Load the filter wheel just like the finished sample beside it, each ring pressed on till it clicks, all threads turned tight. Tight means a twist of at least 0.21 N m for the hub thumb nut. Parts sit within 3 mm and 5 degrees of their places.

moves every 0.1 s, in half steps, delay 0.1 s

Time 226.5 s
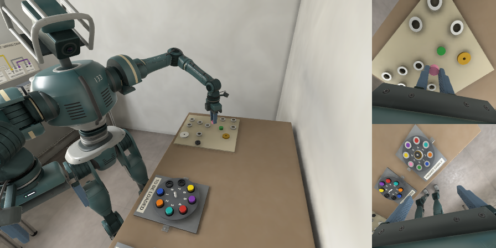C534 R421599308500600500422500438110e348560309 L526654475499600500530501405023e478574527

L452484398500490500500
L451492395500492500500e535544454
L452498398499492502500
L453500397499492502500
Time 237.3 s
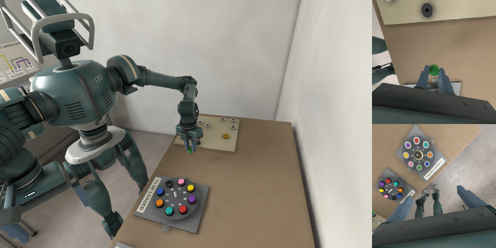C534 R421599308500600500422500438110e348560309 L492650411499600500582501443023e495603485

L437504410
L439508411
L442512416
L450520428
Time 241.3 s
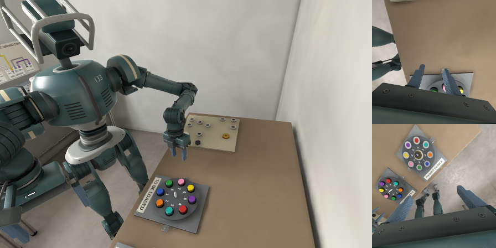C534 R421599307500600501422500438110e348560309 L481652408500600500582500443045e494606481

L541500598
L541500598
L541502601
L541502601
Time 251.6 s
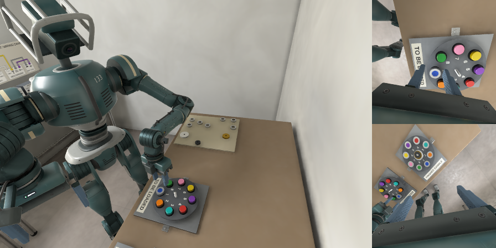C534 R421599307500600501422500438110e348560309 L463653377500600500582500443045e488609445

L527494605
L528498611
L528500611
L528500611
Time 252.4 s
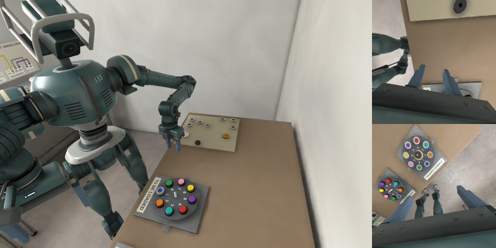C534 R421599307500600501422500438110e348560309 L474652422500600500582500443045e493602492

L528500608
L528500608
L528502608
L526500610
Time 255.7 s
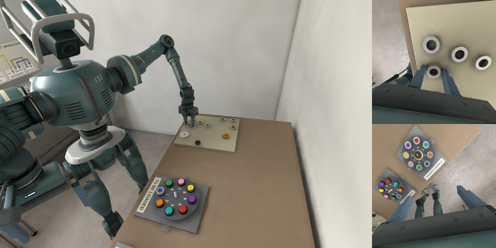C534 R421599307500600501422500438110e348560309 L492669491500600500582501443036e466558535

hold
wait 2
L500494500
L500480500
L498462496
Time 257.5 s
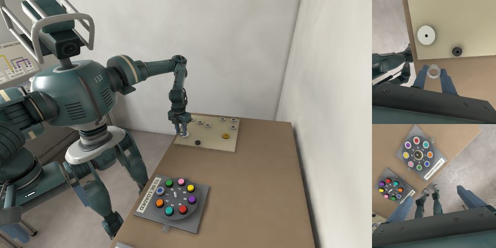C534 R421599308500600500422500438110e348560309 L481651442500600500582501443032e488589513

L476500387
L473500388
L473500388
L475500389
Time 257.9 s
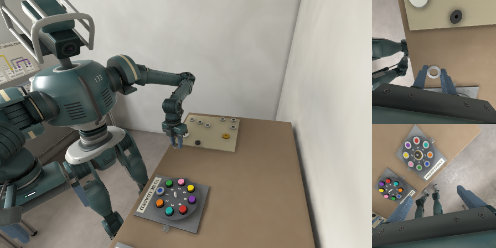C534 R421599307500600500422500438110e348560309 L476651418500600501582501443032e494604487

L476500387
L476500387
L475498389
L475498389
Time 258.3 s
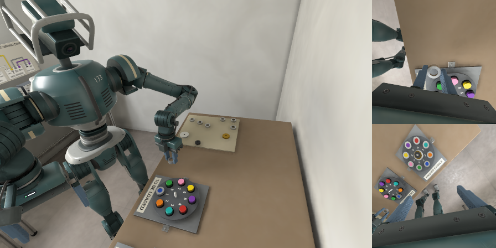C534 R421599307500600500422500438110e348560309 L471652398499600501582501443032e494608468

L473500388
L475504392
L477508396
L480514408
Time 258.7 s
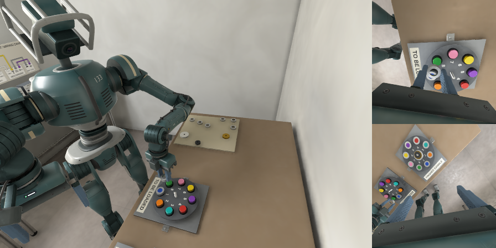C534 R421599307500600500422500438110e348560309 L466652374500600501582501443032e488609445

L485518423
L490522446
L494522469
L497518487
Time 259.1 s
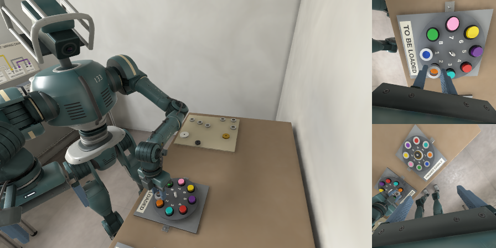C534 R421599307500600500422500438110e348560309 L462655358500600501582501443032e480608430

L501508496
L501502498
hold
hold
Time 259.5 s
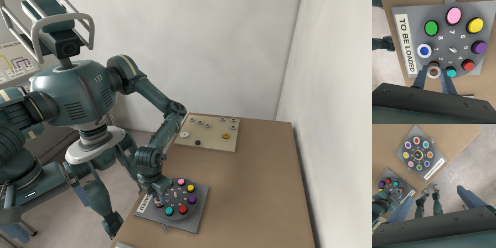C534 R421599307500600501422500438110e348560309 L462657357500600500582500443032e479608429

hold
L500504500
L500508500
L500512500
L500512500
L500512500
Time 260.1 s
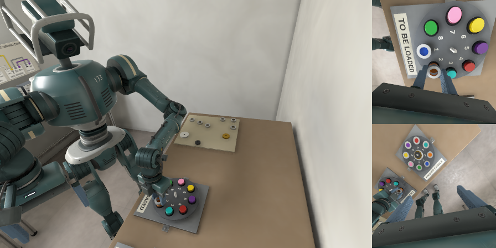C534 R421599307500600501422500438110e348560309 L462659357500600500582500443032e479609429

L500512500
L500512500
L500514500
hold
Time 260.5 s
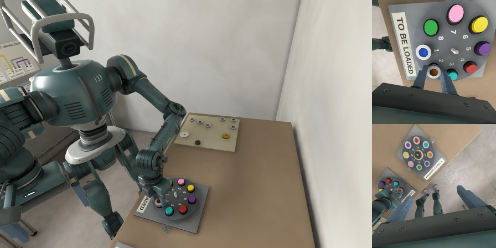C534 R421599308500600500422500438110e348560309 L462661357500600500582500443032e479610430

hold
L500508500
L500512500
L500516500
L501520498
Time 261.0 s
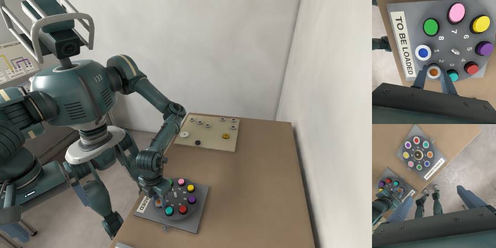C534 R421599308500600500422500438110e348560309 L462662357500600500582500443032e479610430

hold
hold
L501512498
L501504498
L501498498
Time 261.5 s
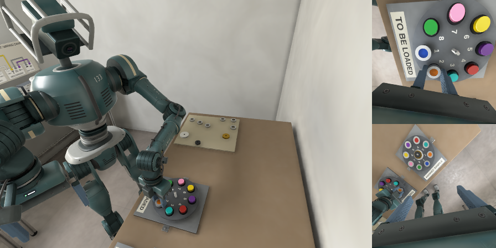C534 R421599308500600500422500438110e348560309 L462662357500600500582500443032e478610430

L501496498
L500494497
hold
hold
L500494497500500500510
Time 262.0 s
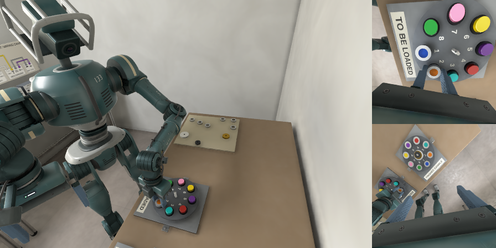C534 R421599307500600501422500438110e348560309 L462662357500600500582500443032e479610430

L501494498500500500508
hold
hold
L500494500
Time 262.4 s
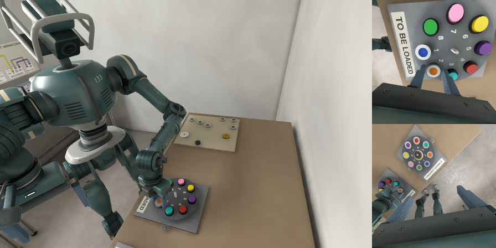C534 R421599307500600501422500438110e348560309 L462661357500600500582500443040e479610429

L500482500
L504470511500500500505
L512466533
L524468559e541490551
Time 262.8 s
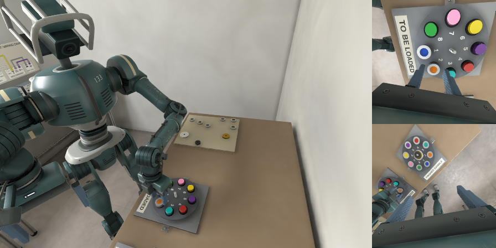C534 R421599307500600501422500438110e348560309 L463657358500600500582500443045e480609430

L536476582
L543486595
L547494603
L546498608
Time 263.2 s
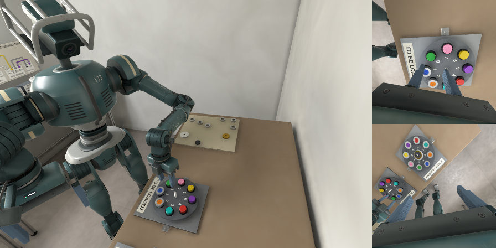C534 R421599307500600501422500438110e348560309 L470652375500600500582500443045e488608444

L546500608
L546502608
L547502606
L547502606
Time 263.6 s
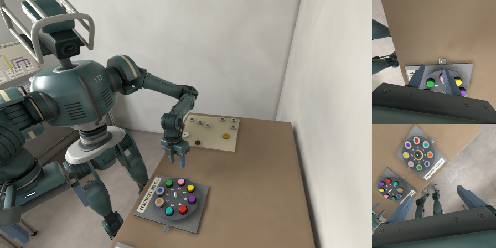C534 R421599307500600501422500438110e348560309 L480652397500600500582500443045e494607467

L547500606
L546500608
L545500606
L546502605
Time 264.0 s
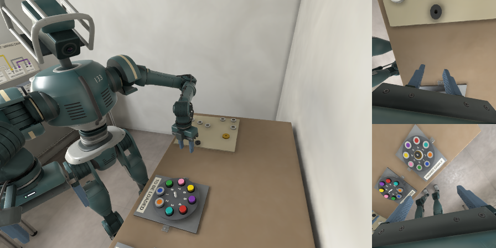C534 R421599307500600501422500438110e348560309 L490652420500600500582500443045e494601492

L547500603
L547500606
L547500606
L546500605
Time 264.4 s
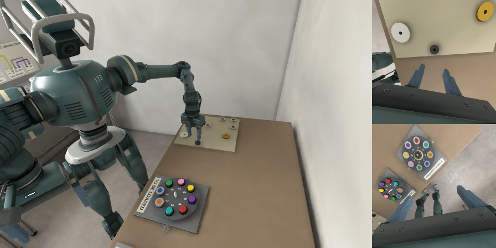C534 R421599307500600501422500438110e348560309 L499652442500600500582500443045e488589513

L546500605
L546502605
L546506605
L546512602
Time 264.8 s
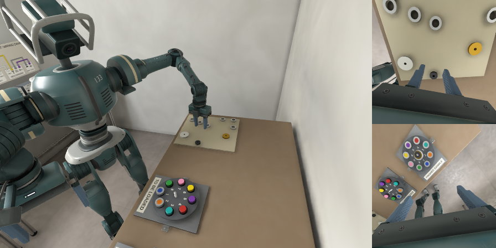C534 R421599307500600501422500438110e348560309 L510652467500600500582500443045e477572529

L544520598
L536530582
L527540561
L518540538
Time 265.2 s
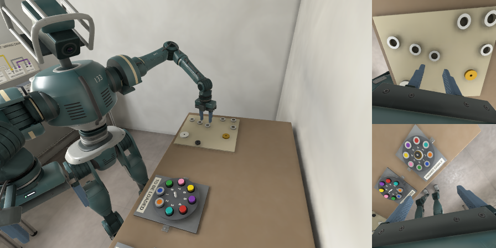C534 R421599307500600501422500438110e348560309 L517657483500600500582501443045e473566531

L509534518
L503522505500500500500
hold
hold
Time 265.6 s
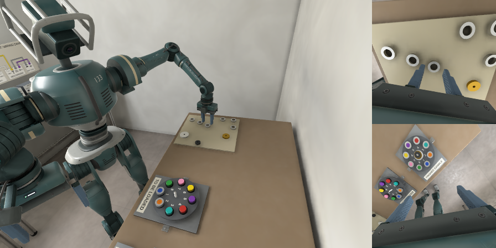C534 R421599307500600501422500438110e348560309 L519663487499600500582501443045e474567531

L500500500
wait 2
L500510500
L500520500
L500526500
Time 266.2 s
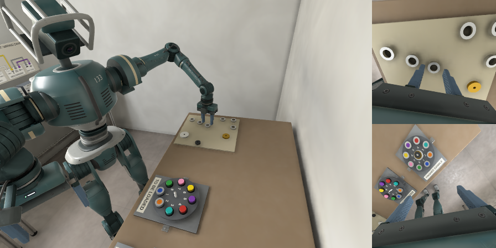C534 R421599307500600501422500438110e348560309 L519665487500600500582501443045e475568530

L500524500
L500516500
L500510500
hold
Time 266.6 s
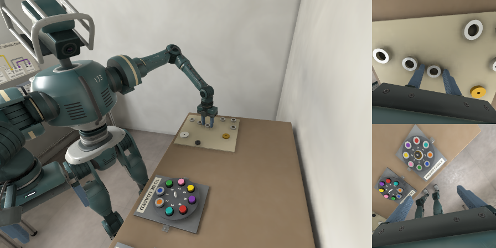C534 R421599307500600501422500438110e348560309 L519669487499600500582501443045e475570530

hold
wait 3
L500500500500500500477
hold
hold
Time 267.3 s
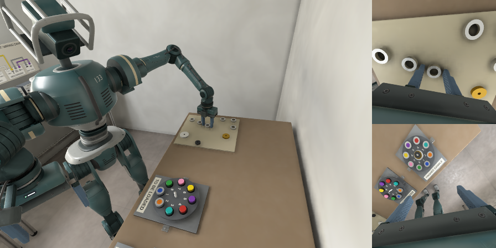C534 R421599307500600501422500438110e348560309 L519669487499600500582501443038e476570529

hold
hold
hold
L500492500
L500480500
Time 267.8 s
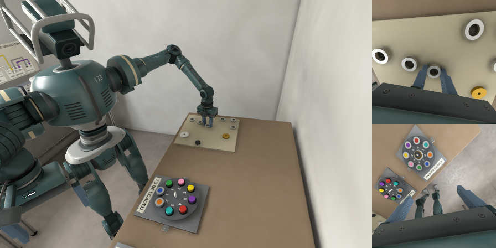C534 R421599307500600501422500438110e348560309 L519669487499600500582501443032e476570529

L498464496
L496450489
L490442471
L482442444
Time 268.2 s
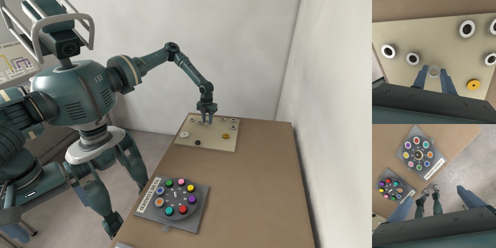C534 R421599307500600501422500438110e348560309 L518661485500600500582500443032e474567531

L472454420
L465470404
L464482396
L464492393
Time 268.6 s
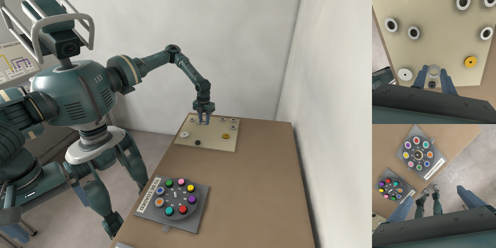C534 R421599307500600500422500438110e348560309 L512652468500600501582501443032e476570529

L464498393e545566449
L463500394
L464498393
L463500394
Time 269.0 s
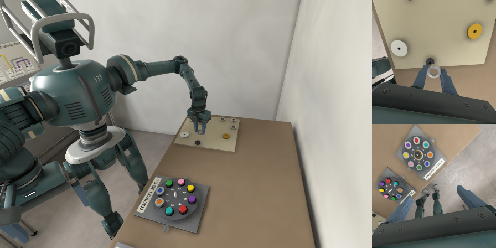C534 R421599308500600500422500438110e348560309 L505651446500600500582501443032e485583519

L464500396
L463500394
L463500394
L463500394e521536396
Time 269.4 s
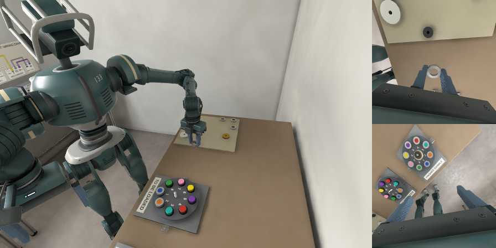C534 R421599308500600500422500438110e348560309 L497651423499600500582501443032e492597501

L464500393
L464500393
L463500394
L463500394
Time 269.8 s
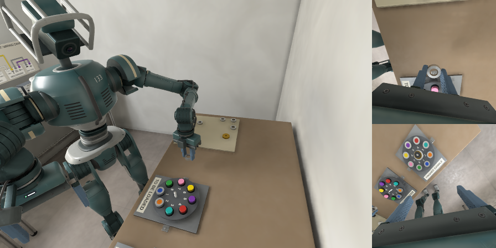C534 R421599307500600500422500438110e348560309 L489652401499600501582501443032e495604478

L464500396
L463500394
L464498393
L464500393
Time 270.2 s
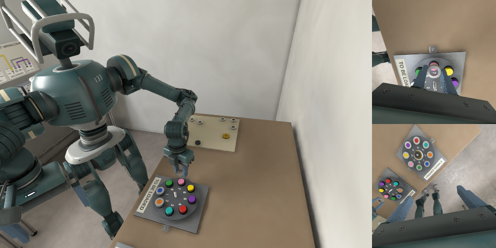C534 R421599308500600500422500438110e348560309 L482652379499600501582501443032e492606455

L464504398
L465508401
L470514413
L477518430
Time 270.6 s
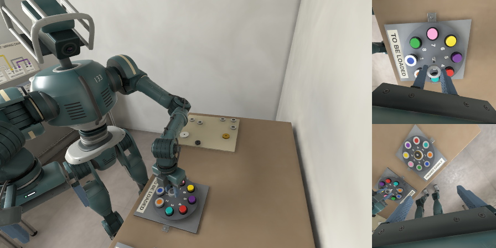C534 R421599307500600500422500438110e348560309 L474653358499600501582501443032e484605433

L484522450
L492522472
L497518487
hold
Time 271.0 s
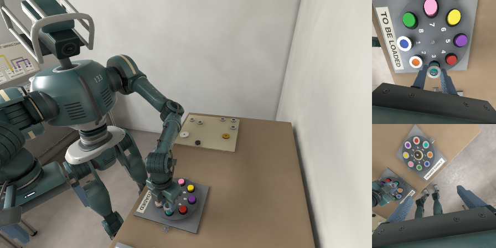C534 R421599307500600500422500438110e348560309 L471657348500600501582501443032e477604423

hold
L500500500
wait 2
L500504500
L500508500
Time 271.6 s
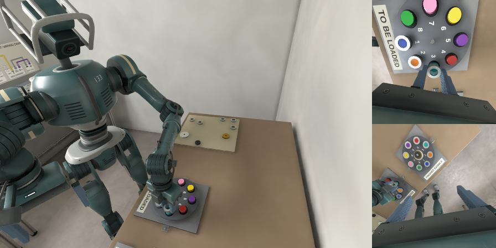C534 R421599307500600501422500438110e348560309 L471658348500600500582500443032e476604423

L500512500
L500512500
L500512500
L500512500
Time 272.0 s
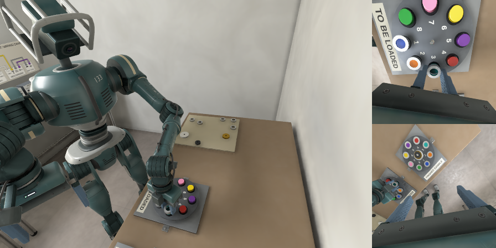C534 R421599307500600501422500438110e348560309 L471660348500600500582501443032e476605423

L500512500
L500510500
hold
L500504500
hold
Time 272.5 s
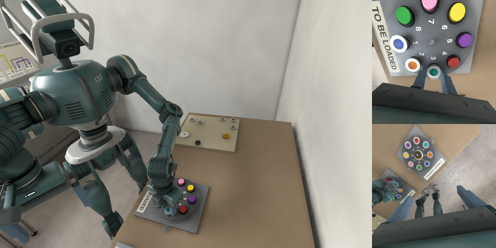C534 R421599308500600500422500438110e348560309 L471662348500600500582500443032e475606423

hold
L500508500
L500512500
L500518500
L500520500
L500522500
L500518500
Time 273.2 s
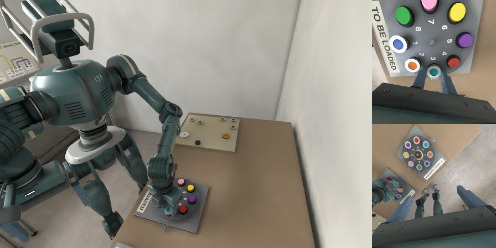C534 R421599308500600500422500438110e348560309 L471662348500600500582500443032e475606423

L500512500
L500504500
L500498500
L500496500
L500494500
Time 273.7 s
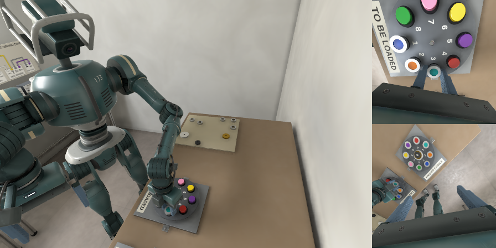C534 R421599307500600501422500438110e348560309 L471662348500600500582500443032e476606423

hold
hold
L500494500500500500510
L500494500500500500508
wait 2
